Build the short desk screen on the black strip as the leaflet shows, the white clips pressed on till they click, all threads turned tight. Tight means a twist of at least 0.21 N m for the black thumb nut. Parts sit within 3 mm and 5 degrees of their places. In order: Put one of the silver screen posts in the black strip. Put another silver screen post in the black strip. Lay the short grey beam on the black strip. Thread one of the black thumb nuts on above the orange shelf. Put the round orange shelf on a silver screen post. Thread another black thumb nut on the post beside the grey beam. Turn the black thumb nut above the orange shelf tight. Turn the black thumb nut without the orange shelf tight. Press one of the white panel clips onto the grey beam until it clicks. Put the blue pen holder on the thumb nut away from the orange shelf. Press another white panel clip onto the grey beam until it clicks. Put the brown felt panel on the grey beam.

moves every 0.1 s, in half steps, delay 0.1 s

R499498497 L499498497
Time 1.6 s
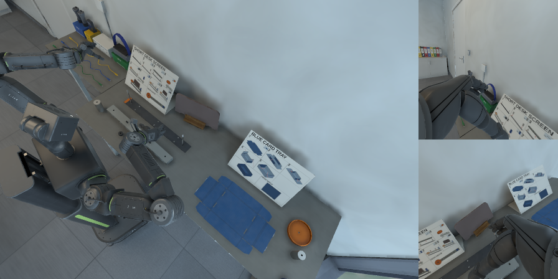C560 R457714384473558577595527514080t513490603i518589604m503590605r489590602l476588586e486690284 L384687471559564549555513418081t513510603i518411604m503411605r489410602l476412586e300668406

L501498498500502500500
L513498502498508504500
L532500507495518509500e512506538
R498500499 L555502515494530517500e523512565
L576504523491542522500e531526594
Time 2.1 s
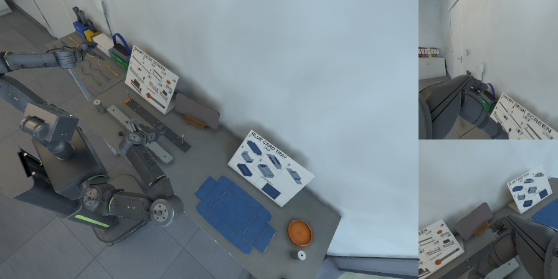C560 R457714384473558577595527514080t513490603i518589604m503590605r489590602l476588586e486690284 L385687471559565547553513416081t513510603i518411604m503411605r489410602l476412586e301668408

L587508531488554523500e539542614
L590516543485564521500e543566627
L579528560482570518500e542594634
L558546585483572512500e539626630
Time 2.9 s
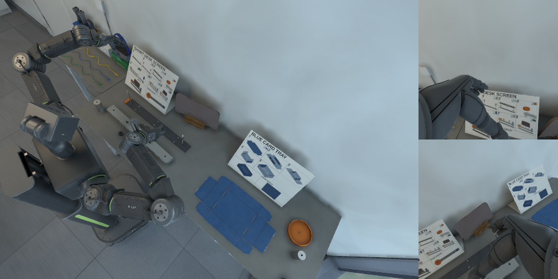C560 R457715384473558577595527513080t513490603i518589604m503590605r489590602l476588586e486690284 L408697488558581495488503401081t513510603i518411604m503411605r489410602l476412586e313696445

L303714658495512488500e463688485
L252738630497498492500e445668450
L220746587501488498500e437642425
L204736540504480506500e433612410
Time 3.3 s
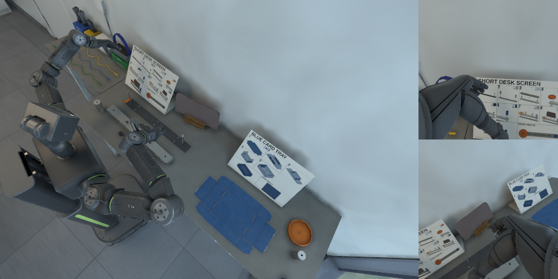C560 R457714384473558577595527514080t513490603i518589604m503590605r489590602l476588586e486690284 L380731518562575480471498404081t513510603i518411604m503411605r489410602l476412586e308728445

L209706498504476513500e436584405
L238670468505476516500e444560411
L286628454504480518500e455538425
L345584457503486515500e467520445
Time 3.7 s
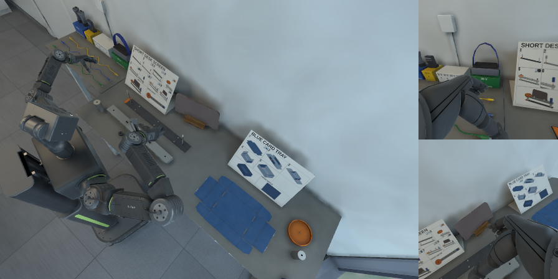C560 R457714384473558577595527514080t513490603i518589604m503590605r489590602l476588586e486690284 L332768522562578489483499402081t513510603i518411604m503410605r489410602l476412586e297744431

L410546470502492510500e481508468
hold
hold
hold
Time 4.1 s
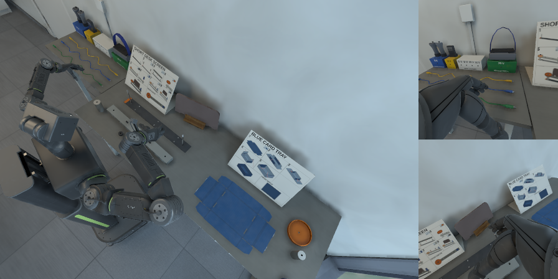C560 R457714384473558577595527514080t513490603i518589604m503590605r489590602l476588586e486690284 L312779517557582494489500401081t513510603i518411604m503410605r489410602l476412586e293747423

L499498497
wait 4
L500496496
hold
hold
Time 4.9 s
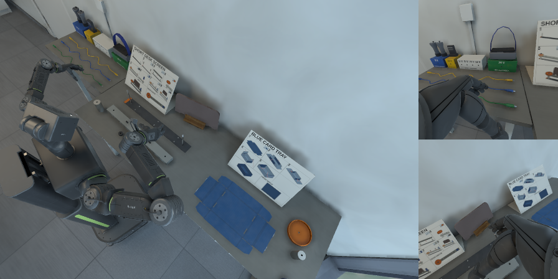C560 R457714384473558577595527514080t513490603i518589604m503590605r489590602l476588586e486690284 L312779517557582494489500401081t513510603i518411604m503410605r489410602l476412586e293747423

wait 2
R497500496501500503500
R492502498502498510500
R479506501502496519500
R467510503502494532500e512524511
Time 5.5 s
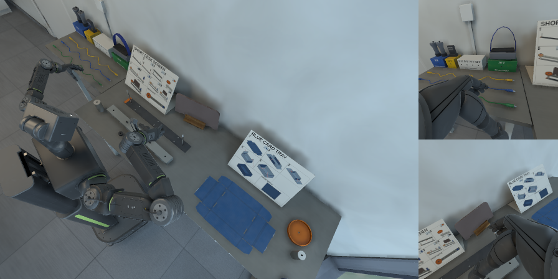C560 R457715384472557577595528514080t513490603i518589604m503590605r489590602l476588586e486690284 L311779517557582493489500401081t513510603i518411604m503410605r489410602l476412586e293747423

R454510506503492547500e517536511
R445508506505490561500e519546507
R435502505505488574500e519554507
R429490502506488586500e519562507
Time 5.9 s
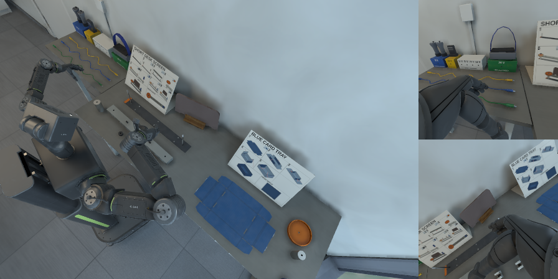C560 R449716386456547576585550518080t513490603i518589604m503590605r489590602l476588586e488695286 L311779517557582493489500401081t513510603i518411604m503410605r489410602l476412586e293747423

R427476499506490599500e519574507
R430460496506492613500e517582502
R441440492505494626500e513594500
R459420488505496637500e509598491
